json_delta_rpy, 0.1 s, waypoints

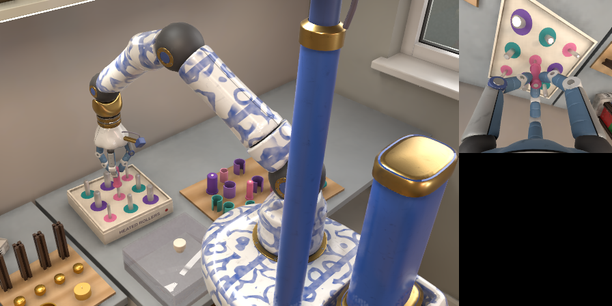R 592 91 918, 1 0 -100, 16 99 0, 13, tips 0 -14 145, 13 7 146, -13 7 146. Base. Camera -419 674 1750, 58 -59 -56, -70 -71 2

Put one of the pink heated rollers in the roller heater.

{"arm": {"position": {"x": 0.9, "y": -0.9, "z": -42.0}, "rotation": {"roll": 0.1, "pitch": 0.4, "yaw": 0.1}, "grip": 0.00, "thumb": {"thumb_x": 0.0, "thumb_y": -1.1, "thumb_z": 0.0}, "index": {"index_x": 1.1, "index_y": 0.0, "index_z": 0.0}, "middle": {"middle_x": -1.0, "middle_y": 0.0, "middle_z": 0.0}}, "base": {"forward": -0.2, "left": 0.0, "turn_left": 0.0}}
